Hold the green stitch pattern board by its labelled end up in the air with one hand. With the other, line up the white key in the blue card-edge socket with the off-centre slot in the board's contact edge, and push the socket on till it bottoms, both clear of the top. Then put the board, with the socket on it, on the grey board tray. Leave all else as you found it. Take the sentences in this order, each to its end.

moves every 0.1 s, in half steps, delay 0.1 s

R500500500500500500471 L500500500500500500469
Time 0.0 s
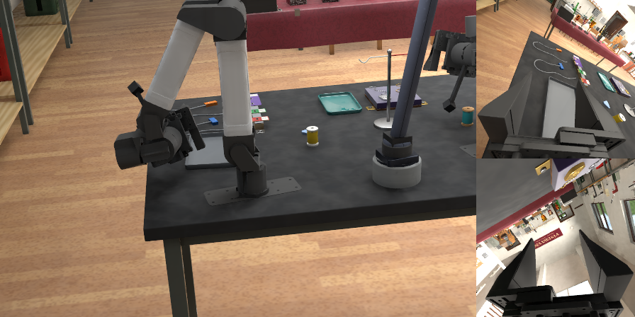C524 R618641700472516595408467478075 L448638633502516599596473502075

R491492509500494497500 L504498508498504503500
R478480521499486494500 L511494520494512508500
R464466533499478492500 L518492530490522515500
R452458540498472489500 L523492536487528518500
R442460537498468489500 L524490542486530520500
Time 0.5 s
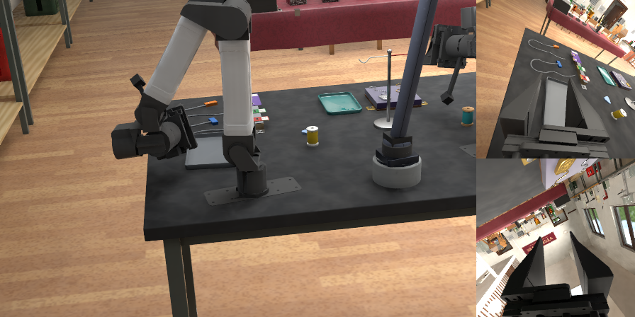C524 R612635706460519590410472466046 L451637638513522597598481491044

R434464534496464488500 L526492546486532520500
R430470529496464488500 L528496547484534518500
R424474527498462489500 L529502545483536517500
R422482520497462490500 L528506547483536517500
R421488515497462490500 L527506549484536518500
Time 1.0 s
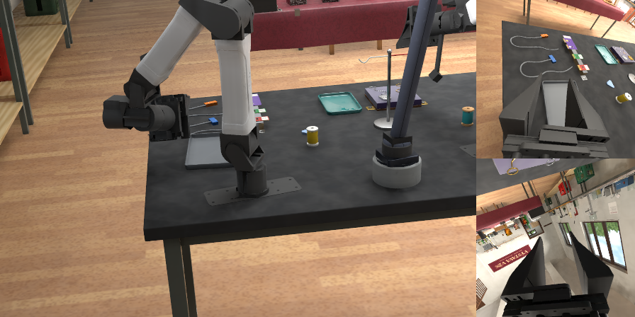C524 R594627715437523574422480440046 L457636650534538586594494465044

R421492510498462489500 L528504547486536520500
R421494508500462490500 L530502541486536520500
R419496504501462491500 L531504542485536521500
R420496499501462491500 L530506544485536521500
R419498494501462491500 L534510546484536518500
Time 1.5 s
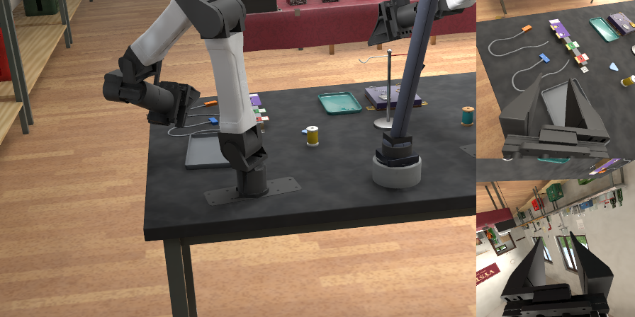C524 R573625717417529549446486417046 L465637662550556566578504437044

R420500488503462492500 L534512546484536518500
R421506483503462492500 L535514544486536520500
R421508480503462492500 L534514546486536520500
R420512478503460492500 L536516545486536520500
R418514474505460493500 L540520548486538520500
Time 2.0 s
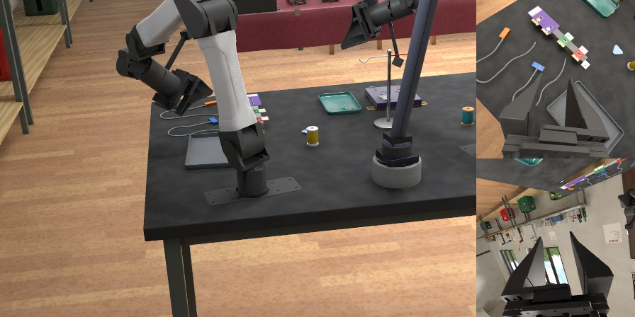C524 R555626713408532524472492404046 L472640674555570545558507419044

R422520469505462493500 L543522550486538520500
R427524465505462493500 L545524551486536520500
R429530459505462493500 L546528550485536521500
R428536453505462493500 L547536548485538521500
R431542449505464493500 L546538545486538520500
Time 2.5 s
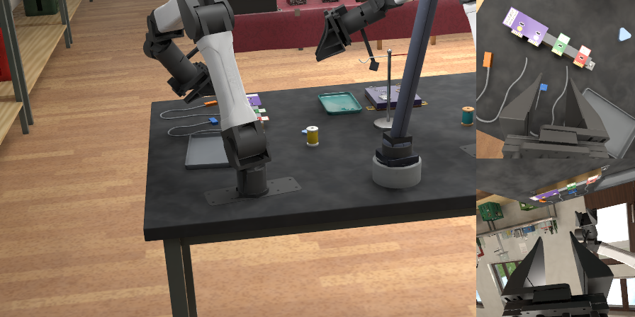C524 R535633703407537493506498400046 L483648689550585519528505404044

R438544449503466495500 L548538544487536518500
R451542455503470495500 L542532537488530516500
R463538466503476495500 L534526529491524513500
R476526478502484497500 L522516513494516508500
R488514489 L512510504
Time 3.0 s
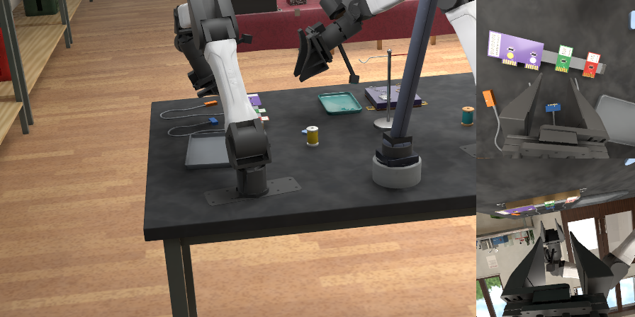C524 R525641695411540477525500403046 L491654697542590506511501401044

L506504495
L503502490497506500500
hold
L500504493497504500496
L503508492498502499500
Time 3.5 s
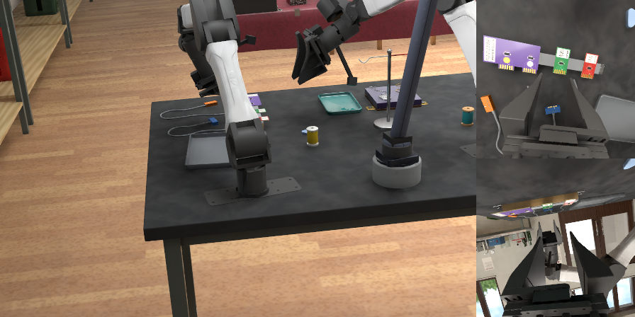C524 R525641695411540477526500403046 L491654697542591504510500400040

L505512493501500498500
L508522489503500500500
L506526487503498500500
L507524490
L509520494
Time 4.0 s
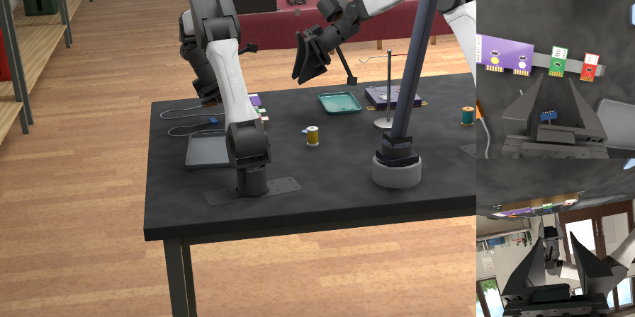C524 R525641695411540477526500403046 L493660695542591505511501401040

L508518496
L507518497
L507516497
L506510499500500500500
L504504501
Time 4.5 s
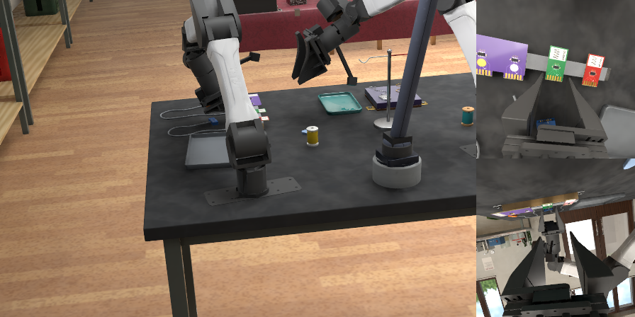C524 R525641695411540477526500403046 L494665694542591505511501401040

hold
hold
L495496504
L488494504
L492496504500500500500
hold
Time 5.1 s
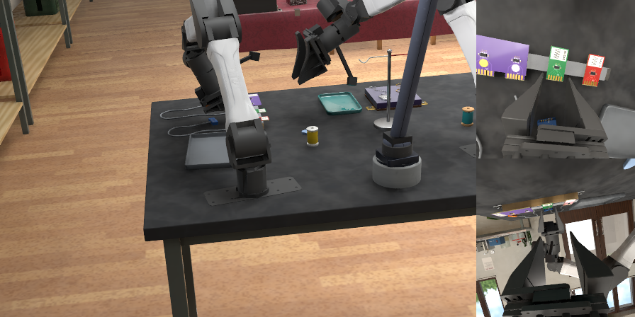C524 R525641695411540477526500403046 L492664694542591506511501401040

hold
L498502499498500499460
hold
hold
hold
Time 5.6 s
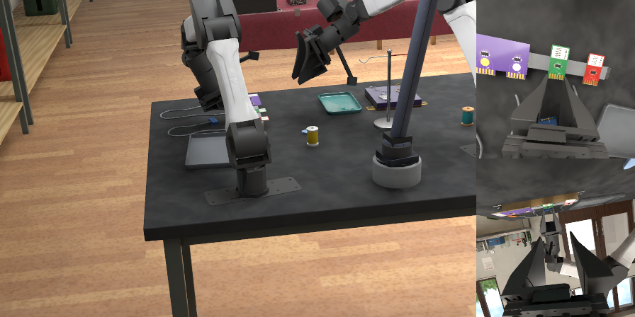C524 R525641695411540477526500403046 L493663694542591505511501401026

R498500496 L500500500
R491490491498500503500 L504476501500500500500
R485478487497502508500 L511450498
R480472483497502510500 L525428489502492494500
R480472486497502510500 L538414481504484488500
R487480491 L547412479503480485500
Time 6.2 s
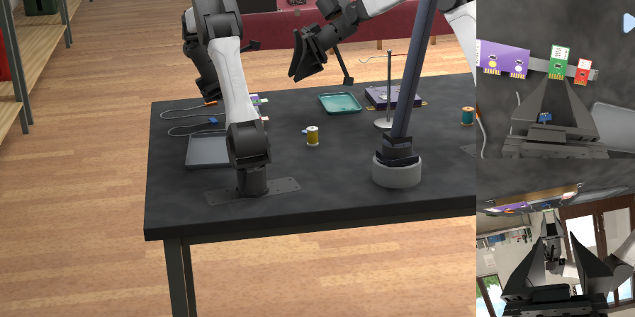C524 R522637693409535477524499403046 L497652692545589508516500401026

L549422483503480485500
L549454493
L544480500499494494500
L529494504
hold
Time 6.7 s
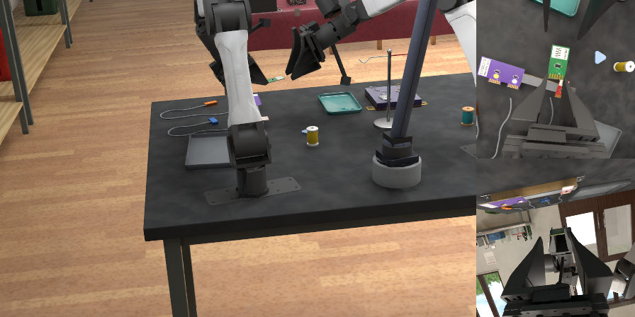C524 R521636692409534477524499403046 L507642691550585513525499403026

hold
hold
R489502492497496500496
R478510489497494500500
R473510490
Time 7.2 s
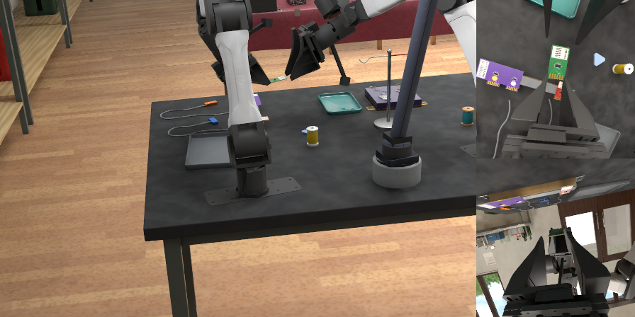C524 R519637691409534475526498403042 L507642691551585512525499403026

R476508495
R481506499
R486506500
R491504499
hold
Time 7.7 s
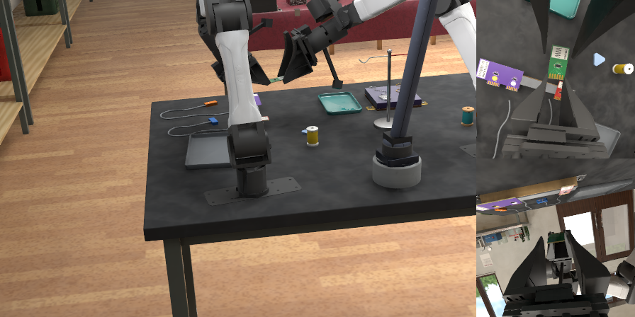C524 R515638690409534474527498404042 L507642691551585512525499403026

hold
R497502500500500500460
R497502500500500500460
R496500499500500500471
hold
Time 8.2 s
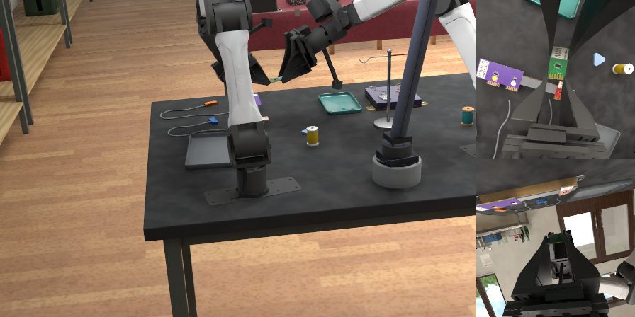C524 R515638690409534474527498404026 L507642691551585512525499403026

hold
hold
L500494500503500500524
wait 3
L488498496500500500500
L465504490498500499500
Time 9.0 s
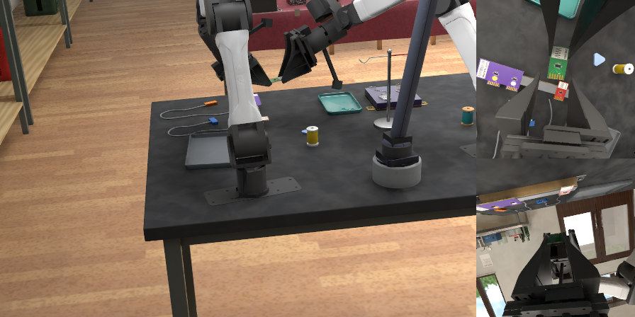C524 R515638690409534474527498404026 L507642691550585513525499403050

L439516489500498497500
L420530492502494497500
L410542499503490495500
L408550506505488493500
L409552511506488492500
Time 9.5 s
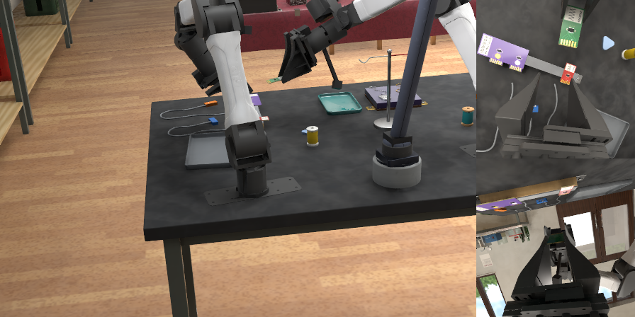C524 R515638690409534474527498404026 L489648689552584516530500405050

L410550512506488492500
L422542513505490493500
L437534509503492495500
L457522506502494497500
L480512503501496498500
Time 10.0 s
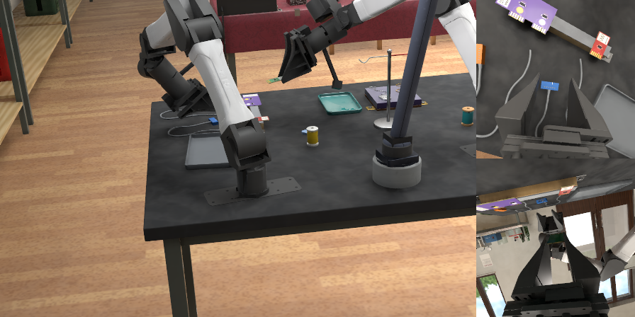C524 R515638690409534474527498404026 L471658692554581524538502407050

hold
hold
hold
L502516497500500497496
L503530492
L505534493502500497500
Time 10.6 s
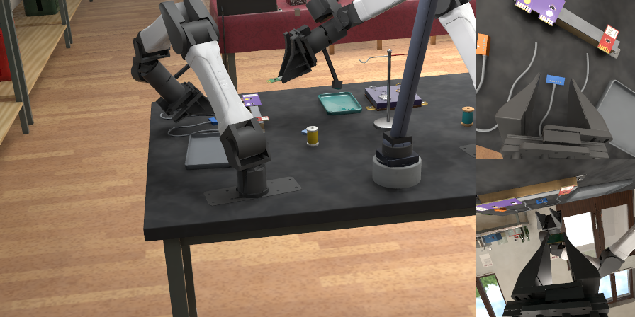C524 R515638690409534474527498404026 L469660692554580525539503408046

L503530495
L504524498
L506520499
L503514500
L503510500
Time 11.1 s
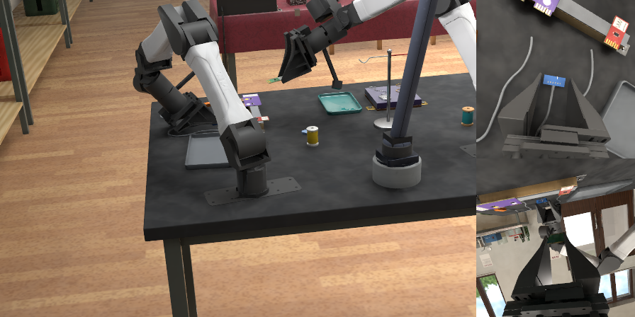C524 R515638690409534474527498404026 L470666691554580526539504408046

L503508500
L503506500
hold
hold
L503506500498500499460
L503506500497500498460
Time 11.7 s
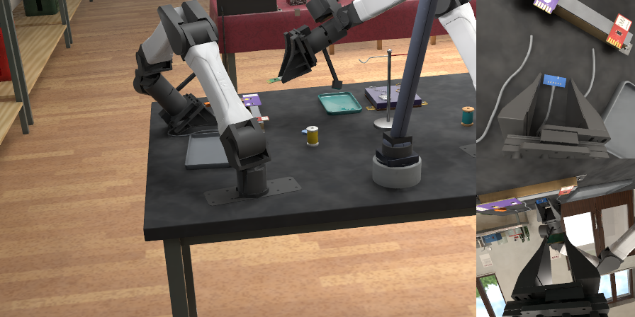C524 R515638690409534474527498404026 L470667691554580526539504408037

L503506500498500499463
L503504500498500499500
L503490500
L503460500500500500500
L520434497503502500500
L552420493502508494500
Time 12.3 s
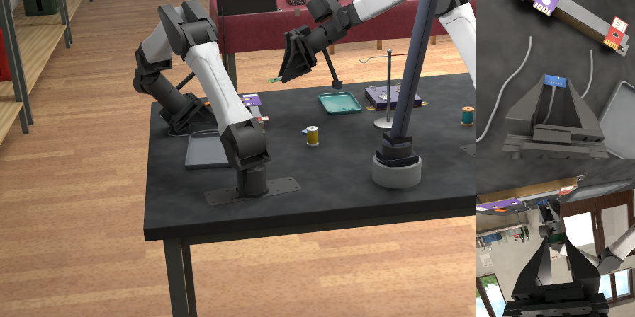C524 R515638690409534474527498404026 L471663691555580525539502408034

L580422491501510488500
L596428490499512487500
L601436489499512487500
L599444489499512487500
L587458495500508490500
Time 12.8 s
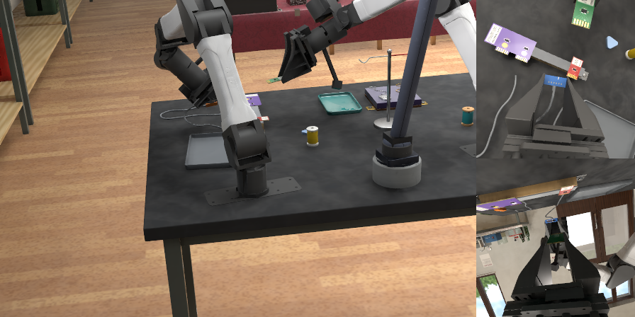C524 R515638690409534474527498404026 L492646689564574520530500405034

L571472504501504496500
L547486506501502498500
L525492503
hold
hold
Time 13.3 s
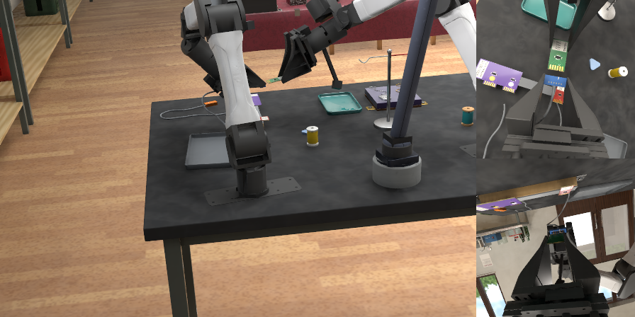C524 R515638690409534474527498404026 L504642689567572518527499404034

hold
hold
hold
L506494502504498501500
L510494503506498499500
L509496501
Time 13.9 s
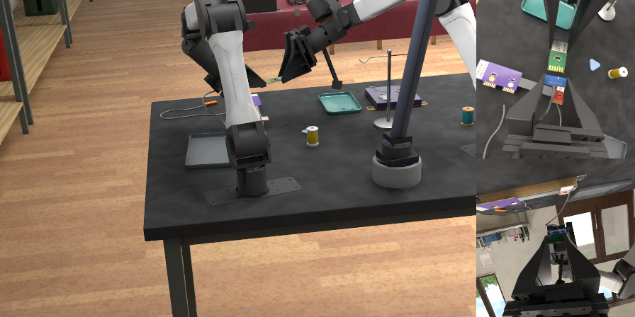C524 R515638690409534474527498404026 L505641689566572519527500404034

hold
hold
hold
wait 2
L504496501502500501500
hold
